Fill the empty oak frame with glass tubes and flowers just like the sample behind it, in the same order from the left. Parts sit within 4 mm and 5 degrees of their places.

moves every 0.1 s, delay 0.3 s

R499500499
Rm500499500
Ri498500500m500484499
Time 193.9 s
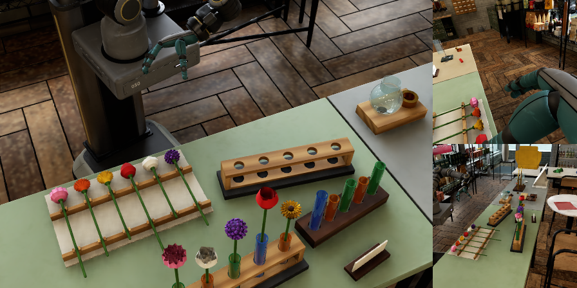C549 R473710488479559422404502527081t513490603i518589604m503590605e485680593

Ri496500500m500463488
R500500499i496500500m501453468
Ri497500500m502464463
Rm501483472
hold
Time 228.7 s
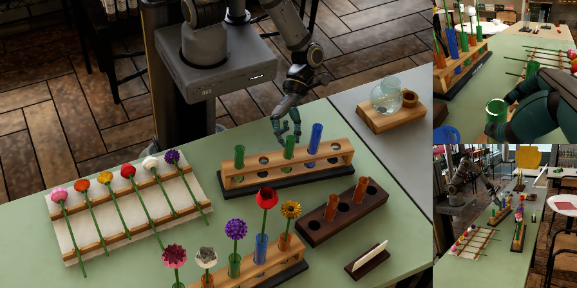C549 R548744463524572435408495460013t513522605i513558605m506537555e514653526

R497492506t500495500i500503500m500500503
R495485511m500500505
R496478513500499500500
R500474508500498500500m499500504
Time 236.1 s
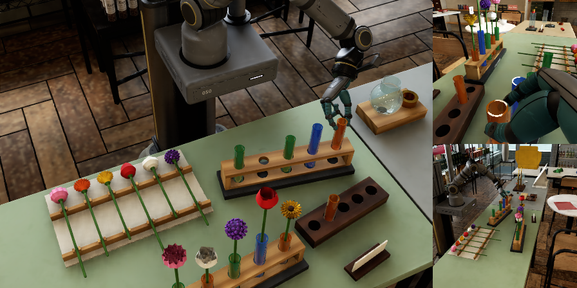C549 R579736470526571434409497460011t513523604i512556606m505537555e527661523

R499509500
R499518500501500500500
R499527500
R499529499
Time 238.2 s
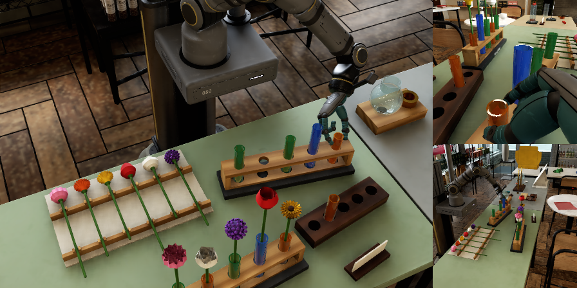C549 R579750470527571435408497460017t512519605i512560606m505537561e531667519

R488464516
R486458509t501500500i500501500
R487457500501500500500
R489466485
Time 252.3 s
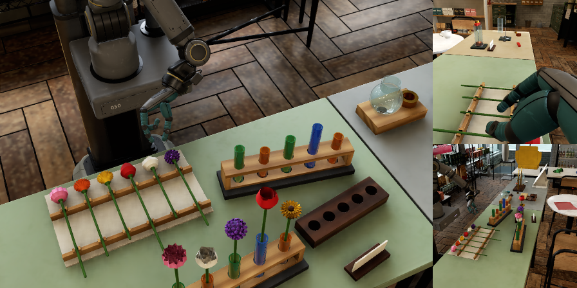C549 R469729453510571430402494480008t513525604i513554605m505536562e442646525

R494479482495478515500
R494479481495478515500
R495479480496478515500
R495479480495478515500
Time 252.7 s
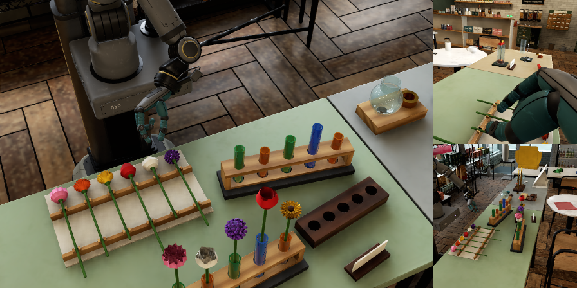C549 R468723447514570430411478461008t513525604i513554605m505536562e440645530

R495479480495478516500
R495479481495478516500
R495479481495478515500
R494479481495478515500
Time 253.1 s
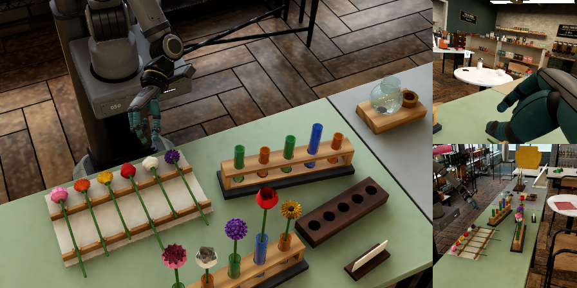C549 R466714440521569431433458438008t513525604i513554605m505536562e436644538

R494480481495478515500
R495481481495478516500
R495482482495478516500
R495483483496479515500
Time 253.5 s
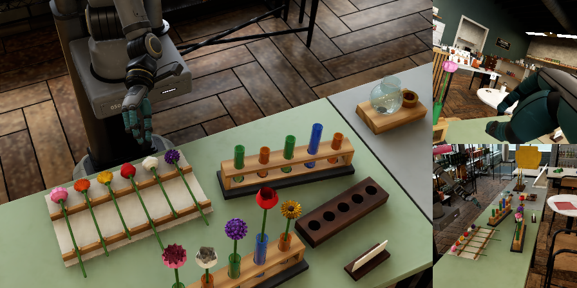C549 R464707433526570433462444427008t513525604i513554605m505536562e434644542

R495485485496480514500
R496488487497483511500
R497492490497487509500
R497497494498490507500
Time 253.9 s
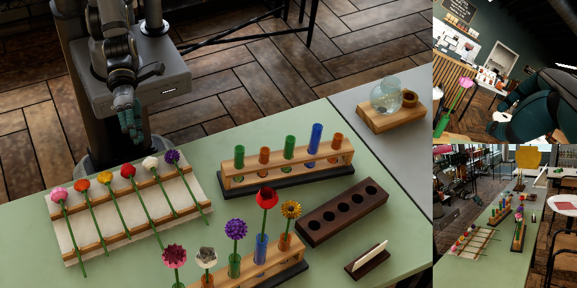C549 R463701427529571436490436424008t513525604i513554605m505536562e433644541

R497502497498492506500
R496508500498490507500
R494513502497486510500
R493518503496482513500
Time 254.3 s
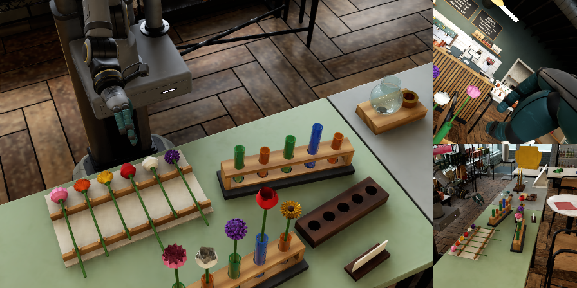C549 R461698424531573439512433427008t513525604i513554605m505536562e432644538

R492520504496480514500
R492522505496478515500
R491522506496478515500
R491523506496477516500
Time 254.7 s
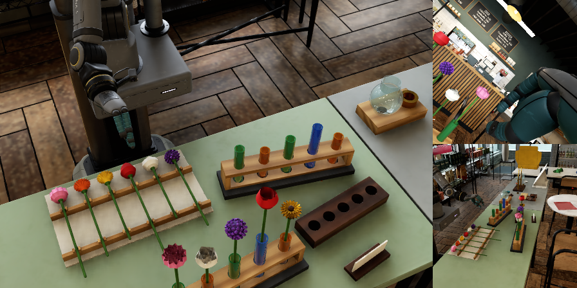C549 R460702425532574441530433432008t513525604i513554605m505536562e432644535

R490524506496478516500
R489528508496477516500
R487534509496478515500
R486537510495478515500
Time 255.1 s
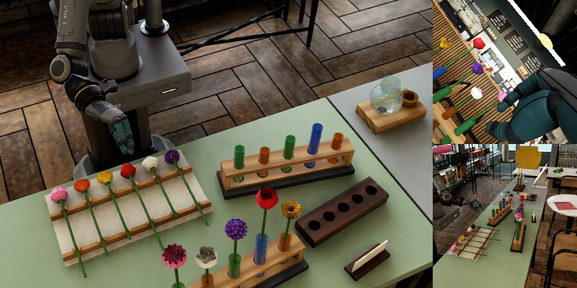C549 R456710427533577446558438447008t513525604i513554605m505536562e431645528

R485538510495478515500
R485538511496478516500
R486538511496478516500
R486538511496478516500
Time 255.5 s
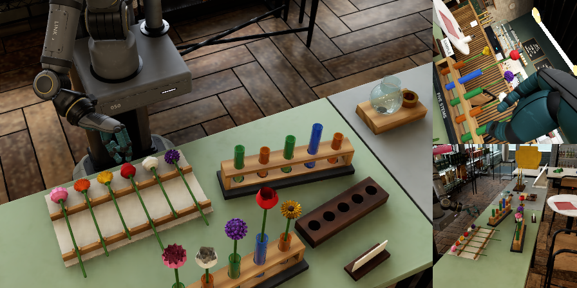C549 R452721430532581451581450470008t513525604i513554605m505536562e431648518

R486538511496478515500
R486539511496478515500
R486538511495478516500
R486537511495479515500
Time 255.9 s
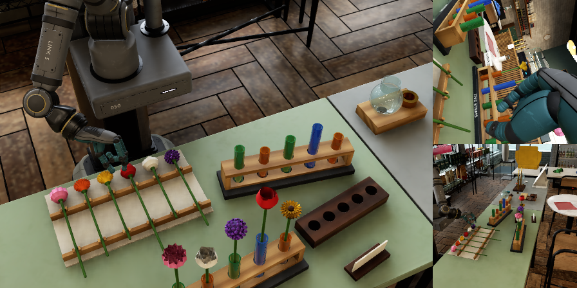C549 R447735434529584454594466497008t513525604i513554605m505536562e430652509

R487534511496480514500
R489529509497484512500
R492522507498487510500
R495515504498492507500
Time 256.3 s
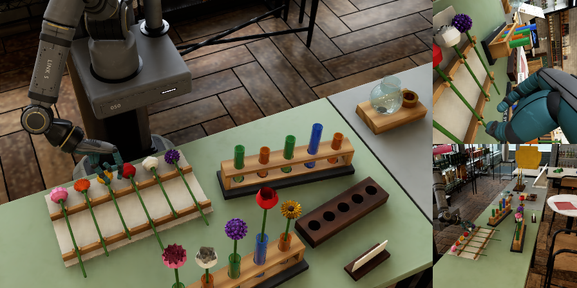C549 R441750439524587457595487528008t513525604i513554605m505536562e429658499

R497509502499495504500
hold
hold
hold
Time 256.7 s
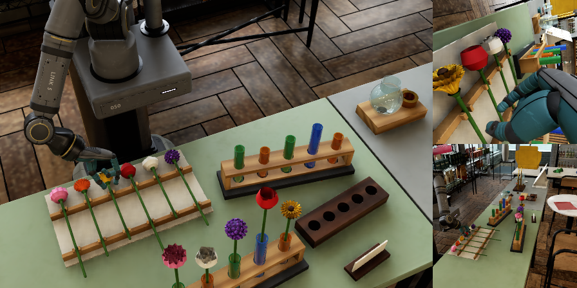C549 R438758442521588458591498542008t513525604i513554605m505536562e430660497

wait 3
R501499500
hold
hold
R500500500
hold
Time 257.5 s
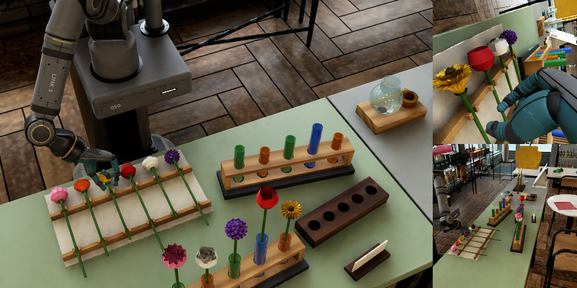C549 R438759442521588458590500543008t513525604i513554605m505536562e430660497

hold
R501507497
R502514493
R503520490
R504520490
R504517492
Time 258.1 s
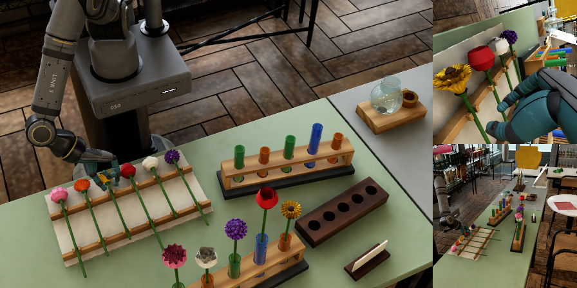C549 R438760441521588458590500543008t513525604i513554605m505536562e430660496

R503513494
hold
hold
hold
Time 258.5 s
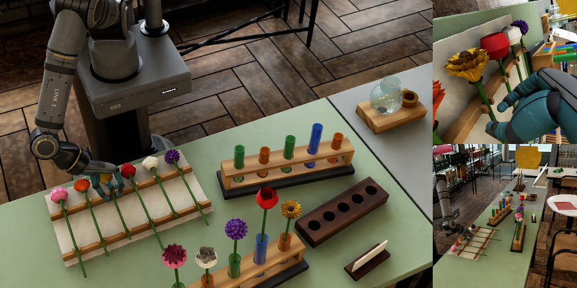C549 R440767438521588458590500543008t513525604i513554605m505536562e430666491

Rt500502500i500497500
Rt500505500i501495500
hold
Rt500504500i501495500
Rt500504500i500495500
Rt500504500i500495500
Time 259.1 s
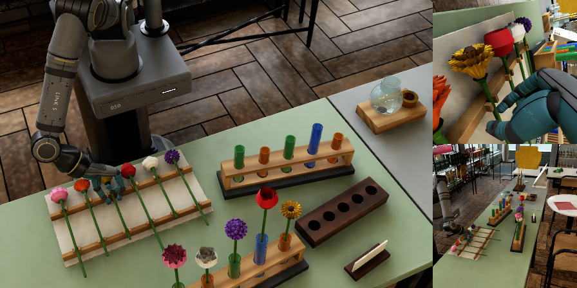C549 R440768438521588458590500543005t513526604i513552605m505536562e430667490

Rt500504500i501495500
Rt500502499i501497499
Rt500504499i501495498m500500498
Rt500505498i500494497m500500497
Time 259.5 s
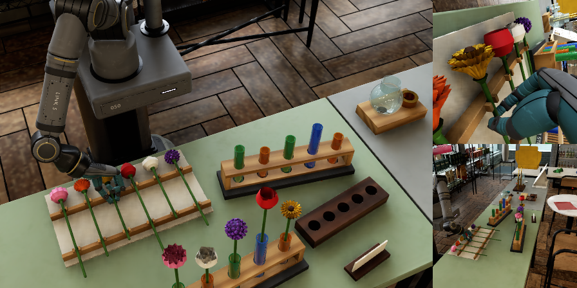C549 R440768438521588458590500543000t513531605i513547606m505536562e430667490

Rt501508498i501494498
R500500499m500500497
hold
hold
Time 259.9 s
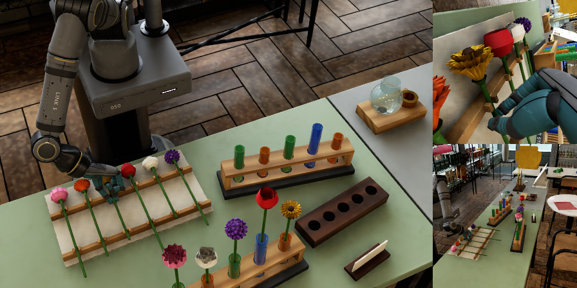C549 R440768438521588458590500543000t513530605i514544606m505536560e430667490

R500490500
R501479500
R507471499502503498500
R515471499504506495500
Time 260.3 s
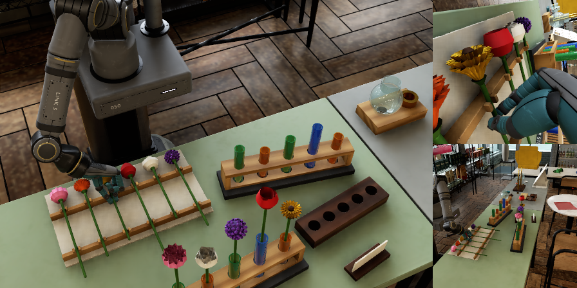C549 R440768438520588458590500543000t513530605i515544606m505536558e430667490

R525474499507510492500
R533477500508513489500
R537479500510515488500
R538480500510515487500i500497499m500500499
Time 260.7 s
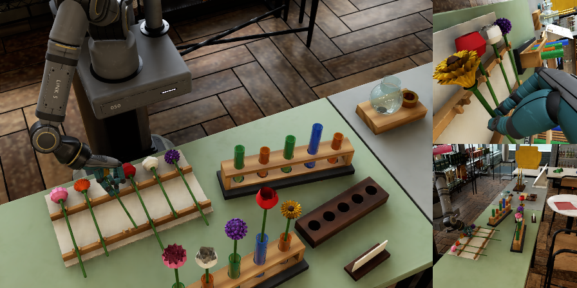C549 R443759437521589459592496539000t512530605i515543605m505536558e431662494

R538481499510515487500
R538481500510515487500
R538482500510515487500
R539482501510515487500
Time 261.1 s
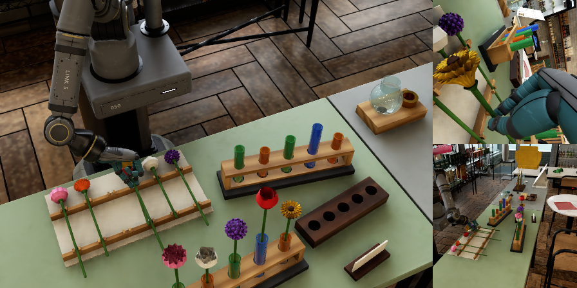C549 R457751438528590465595478520000t512530605i515543605m505536557e433659498

R539483501510516488500
R539483501510516488500
R539484502510515488500
R540485502510515487500
